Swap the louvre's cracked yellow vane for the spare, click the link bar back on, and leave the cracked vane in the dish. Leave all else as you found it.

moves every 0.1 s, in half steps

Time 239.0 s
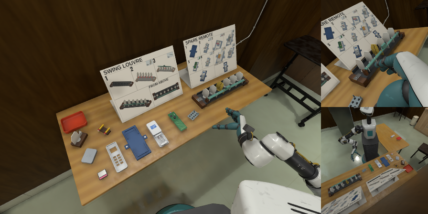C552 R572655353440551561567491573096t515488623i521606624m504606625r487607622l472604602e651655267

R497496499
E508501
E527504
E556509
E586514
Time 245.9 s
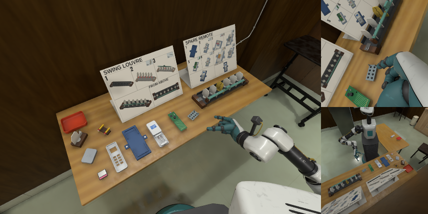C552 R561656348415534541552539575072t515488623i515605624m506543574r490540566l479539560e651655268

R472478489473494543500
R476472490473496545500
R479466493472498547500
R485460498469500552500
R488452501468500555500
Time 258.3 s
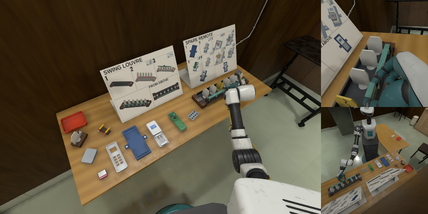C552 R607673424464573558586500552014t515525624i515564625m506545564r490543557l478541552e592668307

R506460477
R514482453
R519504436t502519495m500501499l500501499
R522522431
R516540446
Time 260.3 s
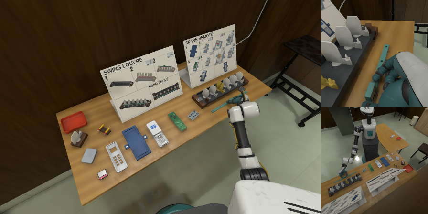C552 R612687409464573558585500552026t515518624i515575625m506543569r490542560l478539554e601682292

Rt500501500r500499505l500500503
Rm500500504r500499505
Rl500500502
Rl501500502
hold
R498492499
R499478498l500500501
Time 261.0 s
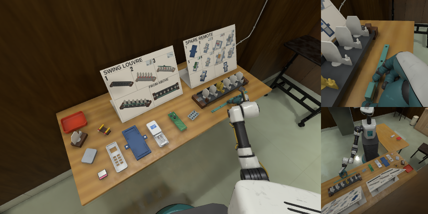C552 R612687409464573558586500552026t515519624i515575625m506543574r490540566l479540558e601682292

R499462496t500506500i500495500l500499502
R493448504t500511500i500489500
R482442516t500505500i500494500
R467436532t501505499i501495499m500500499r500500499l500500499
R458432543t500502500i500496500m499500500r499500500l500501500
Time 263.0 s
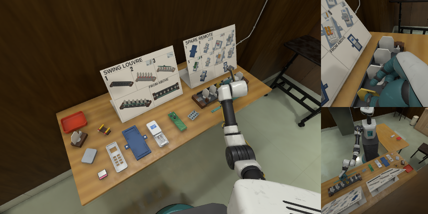C552 R597671427464573558585501552006t515532624i516562625m506544574r490540566l479539560e584665310

R496510501
hold
R498496499
Rt500504500i500497500
hold
Rt500504500i500496500
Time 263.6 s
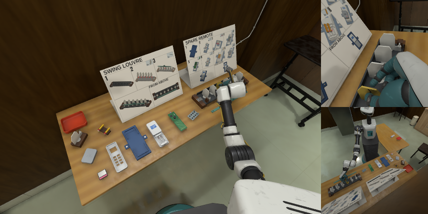C552 R597673427464573558586500552003t515534624i516560625m506544574r490540566l479539560e584665310

Rt500504500i500496500
Ri500496500
Rt500504500i501496500
Rt500504500i501496500
Rt500504500i501496500
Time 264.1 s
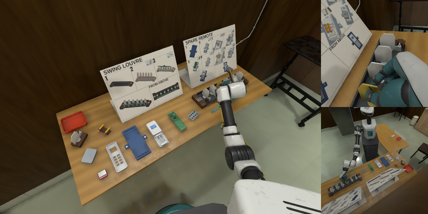C552 R597673427464573558586500552000t515539624i516555626m506544574r490540566l479539560e584665310

Rt500501500i500499500
Rt500504498i500495498m500500498r500500499l500500499
Rt501507497i501493497m500500497r500500497l501500497
Rm500500497
Rt501508498i501493498m500500497r500500497
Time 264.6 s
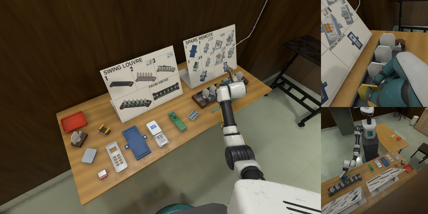C552 R597673427464573558586500552000t515540624i517554625m506544572r490540564l479539557e584665310

Rm500500497r500500497l500500498
R499488496m500500497l500500498
R499478496m500500497r500500497l500500498
R500464494m500500497r500500497l501501498
R505454488
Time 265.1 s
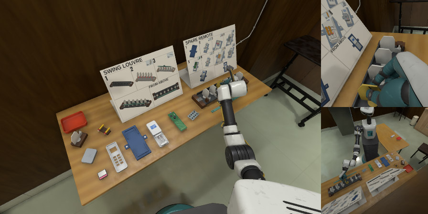C552 R597670427464573558586500552000t515540624i516554626m506544567r490540560l479540554e584664311

R517448470m500500497r500501498l500501498
R534452443
R538452421
R529442413m500501499r499501499l500501499
R510426416
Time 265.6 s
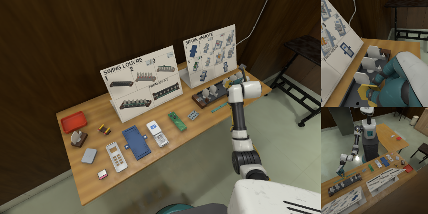C552 R604657413465573559586500552000t515540624i516554626m506544564r490541558l479541552e592670306

R490414422
R479406425r500502499
R475402426
R473402427
R473402427
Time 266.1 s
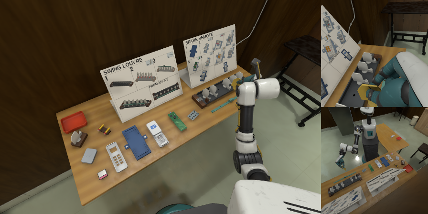C552 R600635394465573559586500552000t515540624i516554626m506545564r490543557l478542552e592667308

R478414436
R482432449
R487456468
R493478483
R496490495
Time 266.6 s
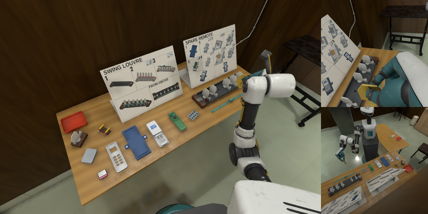C552 R596622384465573558586500552000t515540624i516554626m506545564r490543557l478542552e587661313

hold
hold
hold
B500499504
B500498510
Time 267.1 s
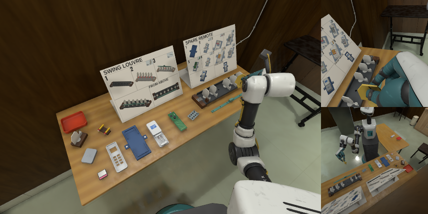C552 R595621384464573558585500553000t515540624i516554626m506545564r490543557l478542552e587660313

B501497517
B501495523
B501493530
B502492537
R499496496 B502491543
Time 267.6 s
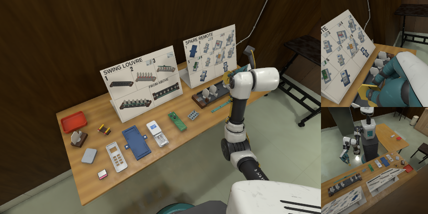C552 R580621391458573554579500562000t515540624i516554626m506545564r490543557l478542552e580660319

B502490549
B503489554
B503488559
B503487564
B503486568
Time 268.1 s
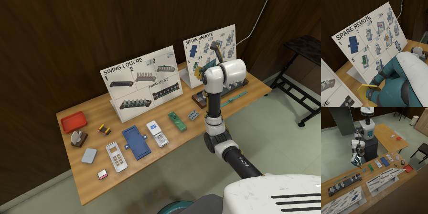C552 R546621399447573543563500578000t515540624i516554626m506545564r490543557l478542552e564660328

B504485573
B504485576
B504484578
B504483581
B505483581
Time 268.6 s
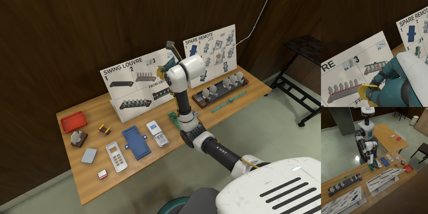C552 R501621398437573525537500593000t515540624i516554626m506545564r490543557l478542552e539660335

B505484582
B504483583
B504483583
B504483583
B504484580
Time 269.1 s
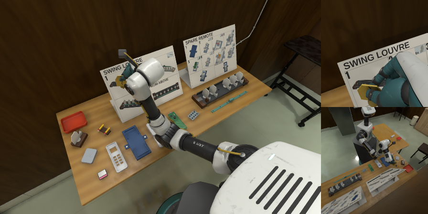C552 R455621382432573504506500600000t515540624i516554626m506545564r490543557l478542552e511660334

B504484579
B504484575
B504485572
B504486569
B503487565
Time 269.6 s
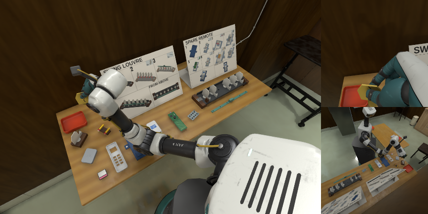C552 R421621356433573485478500598000t515540624i516554626m506545564r490543557l478542552e487660325

B503487561
B503489555
B502490549
B502491545
B502492539
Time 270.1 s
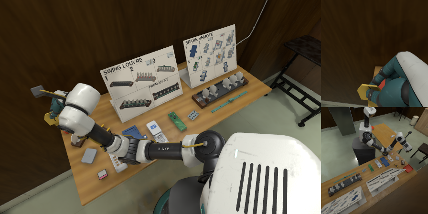C552 R402621333438573472460500592000t515540624i516554626m506545564r490543557l478542552e472660315

B501493532
B501495525
B501496518
B501498511
hold
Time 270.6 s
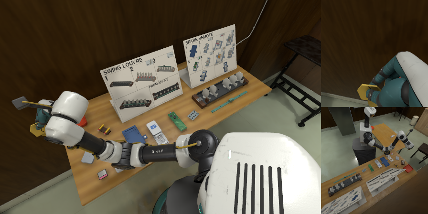C552 R396621324440573468453500588000t515540624i516554626m506545564r490543557l478542552e466660310

hold
hold
hold
hold
hold
hold
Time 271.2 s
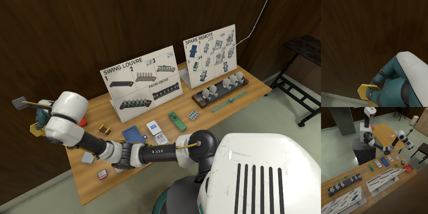C552 R396621324440573468453500588000t515540624i516554626m506545564r490543557l478542552e466660310

R499508509495506498500
R493520523488514496500
R488534538483522493500
R486540545478528491500
R485546548475530489500
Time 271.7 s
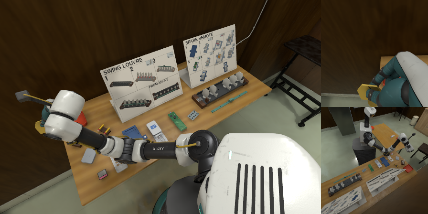C552 R393629332439572468468515594000t515540624i516554626m506545564r490543557l478542552e468662316

R485546549475532489500
R483548550475530489500
R483546550475530489500
R483546550478530491500
R483548550478532491500
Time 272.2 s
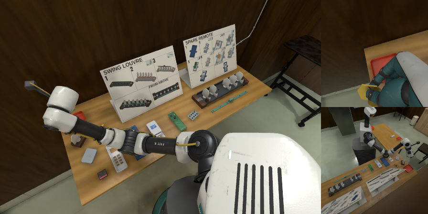C552 R388642345437571469496537593000t515540624i516554626m506545564r490543557l478542552e470661325

R483548550475532489500
R485546549475532489500
R485546549475530489500
R483546550475530489500
R483546550475530489500
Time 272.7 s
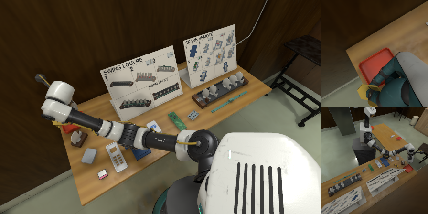C552 R383655358435570470524556580000t515540624i516554626m506545564r490543557l478542552e470657331

R483546550475532489500
R485546548478530491500
R484544546478528491500
R490534537482524491500
R493522528487518494500
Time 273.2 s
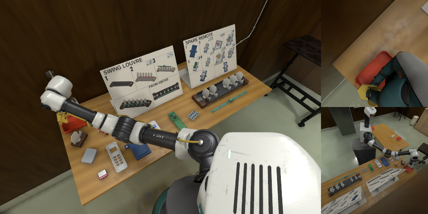C552 R379667370434570472546566560000t515540624i516554626m506545564r490543557l478542552e467648333

R498510513493510498500
hold
Ri501492497
hold
hold
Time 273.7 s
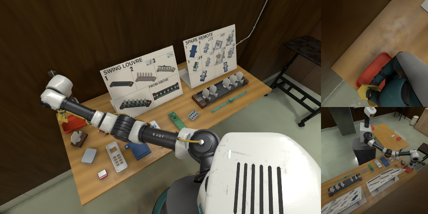C552 R378668371434570473547567557000t515540624i516553625m506545564r490543557l478542552e466645333

R521512499
R539528502502500499500
R537542504
R520544502
R508538497
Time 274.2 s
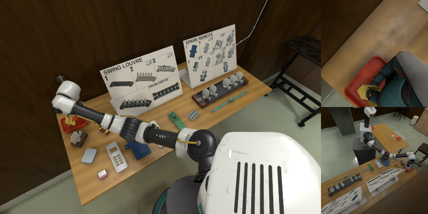C552 R384677372434570474548567557000t515540624i516553625m506545564r490543557l478542552e472655337

R503524497
R504510499
R504500499t500505498i501494498
Rt500502499i500498499
Rt500499500i500501500
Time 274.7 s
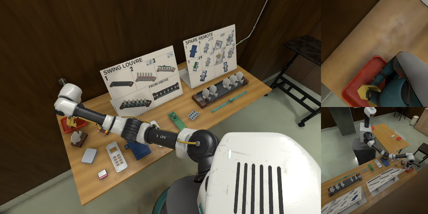C552 R384680372434570473548567557000t515539624i516554625m506545564r490543557l478542552e473657337

Rt500497500i499503500
Rt500495500i499505500
Rt501488500i499512500m500501503r500500503l500500502
Rt500491500i499510500m500499507r500498506l501498505
Rm500499505r500499504l500499504
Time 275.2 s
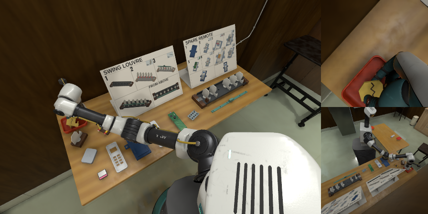C552 R384680372434570473548567557011t515529624i515565625m507544569r490542561l479541555e473657337

Rm500500503r500497504l500499502
Rm500500502r500498504l500500502
hold
Rm500500502
Rm500500502r500501501l500500501
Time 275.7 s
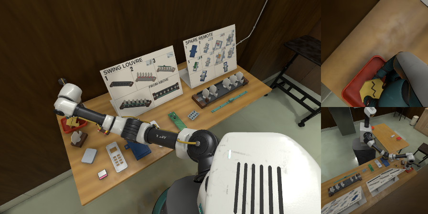C552 R384680372434570473548567557012t515528624i515566625m507544572r490540565l478540558e473657337

Rr500501501
Rm500500502
Rl500499501
R511492501m500500501
R523486507
R534478512l501500501
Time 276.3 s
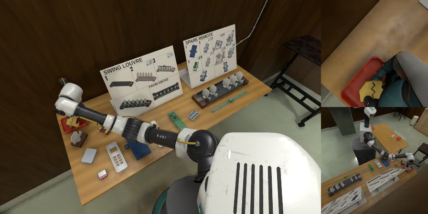C552 R386679372434570474548567557012t515528624i515566625m507544574r490540566l478539559e475658339

R536472513
R534458507500498500500t500503499i500497499l501500500
R532440500501496502500t501509498i501491498m500500498r500500498l500500498
R527442493503490503500t501504499i501496499m499500500r500500499l500499500
R518462490508478506500t501509498i501492498m500500498r500500498l500500498
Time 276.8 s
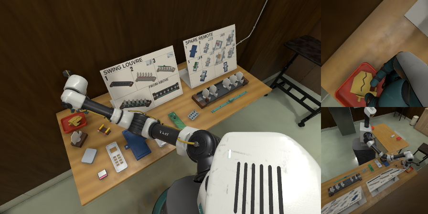C552 R393668374434570473545566559003t515534623i516560624m507544573r490540565l479539558e480658346

R507484489511468509500t499495501i499504501m500500502r500500501l500500501
R502490489514464510500t500502500i500497500m500499500r499500500l501500500
R504492486515462512500t499494502i499505502m500500502r500500502l500500502
R505492484515462512500t500497501r500500501l500500501
R504492482513464513500
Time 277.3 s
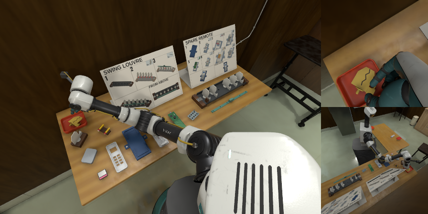C552 R394666370438568461519561577006t515531624i515562625m506544574r490540566l478539560e487661351

R504490480512464511500
R503490478514464510500
R502490480515464512500
R502492480515464512500
R504492480514464510500
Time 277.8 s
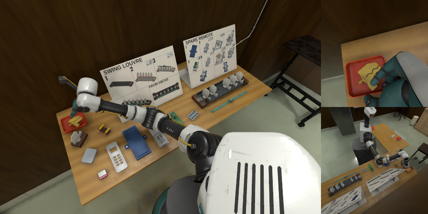C552 R395665365446568451488551585008t515530624i515563626m507544574r490540566l478539560e494661357

R503492478512464511500
R503490478513464513500
R504490480515464512500
R504490480514464510500
R501490478514464510500
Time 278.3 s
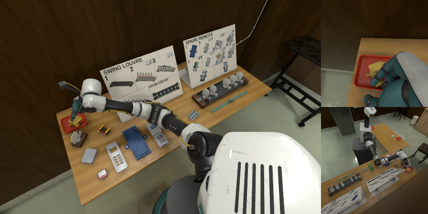C552 R395664360456570444457538582008t515530624i515563626m507544574r490540566l478539560e500660362

R501492478515464512500
R501492478513464513500
R503490478512464511500
R503490478514464510500
R503490478515464512500
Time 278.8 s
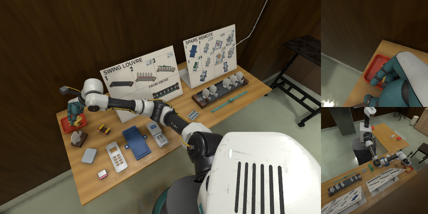C552 R396663355468574441430524567008t515530624i515563626m507544574r490540566l478539560e503658365

R503490478515464512500
R503490478514464510500
R501490478514464510500
R500490477513464513500
R502490476513464513500
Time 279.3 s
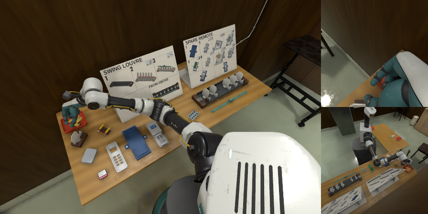C552 R396662350480579442411509544008t515530624i515563626m507544574r490540566l478539560e502657365

R503490478514466510500
R502490480511470509500
R503492484509476508500
R502494489506484504500
R502496495503492503500
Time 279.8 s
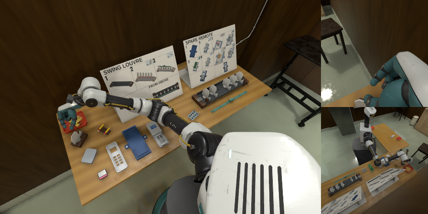C552 R396661346487583445402500522008t515530624i515563626m507544574r490540566l478539560e500656364

R503496497
hold
hold
R508516499499504498500t500501500i500499500
R515536499501508497500t501505499i501494499m500500499r500500499l501500499
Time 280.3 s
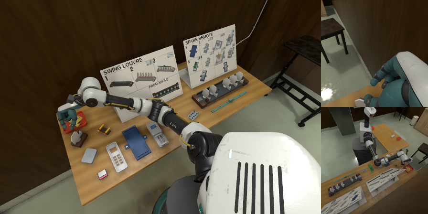C552 R397662346488583445402500522008t515530624i515563626m507544574r490540566l478539560e501657364

R513548495t500501500i500499500m499500500r500499500l501500500
R508548491500504500500r500499500
R502540489500502500500r500500501
R501528489
R501518489r500501500
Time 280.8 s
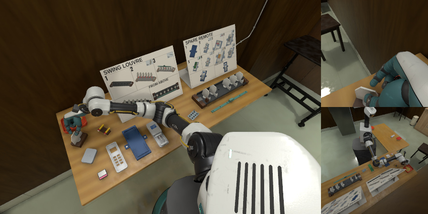C552 R398673344486583446403500525006t515531624i516561625m506544575r490540566l479539560e505661364

R501516491
hold
hold
hold
Rt500505500i501495500
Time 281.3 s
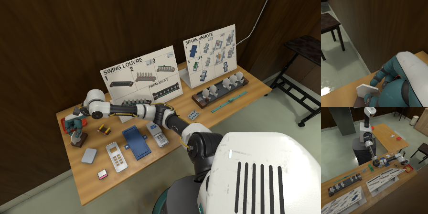C552 R398676343486583446403500525006t515531624i516561625m506544575r490540566l479539560e506663363

hold
Ri501495500
Rt500504500i500495500m501500500
Rt500504500i500495500
Rt500504500i500494499
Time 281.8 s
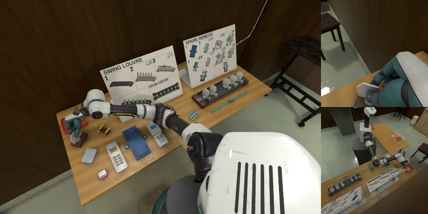C552 R398676343486583446403500525000t515538624i516554626m506544574r490540566l479539560e505663363

Rt500504500
Rt500503499i501496499m500500499
Rt500508497i501492497m500500497r500500497l500500498
Rl500500497
Rt501509497i502491497m500500497r500500497
